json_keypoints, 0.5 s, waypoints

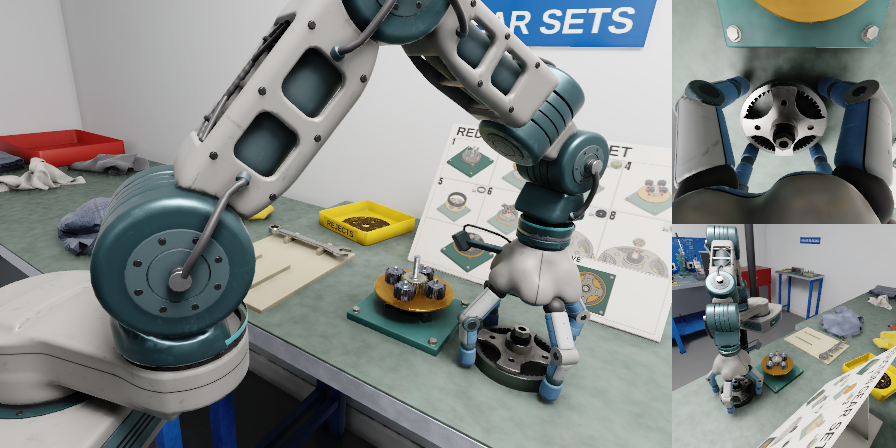R 264 -511 20, 0 0 -100, 35 -94 0, 122, tips 0 -70 158, 69 0 157, 0 70 158, -70 0 158. Base. Camera -241 -349 371, 92 17 -36, 20 -98 4
{"arm": {"points": [264.3, -510.7, 140.5, 239.4, -445.0, 20.2, 288.9, -577.6, 20.7], "thumb": [0.0, -70.1, 157.9], "index": [69.1, 0.0, 157.5], "middle": [0.0, 70.4, 158.0], "ring": [-69.6, 0.0, 157.8]}, "base": [0.0, 0.0, 0.000]}

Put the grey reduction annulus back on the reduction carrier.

{"arm": {"points": [263.7, -511.3, 140.0, 243.8, -459.2, 19.8, 283.2, -564.6, 20.2], "thumb": [0.0, -42.0, 155.0], "index": [28.9, 0.0, 151.4], "middle": [0.0, 30.4, 152.7], "ring": [-30.2, 0.0, 152.6]}}
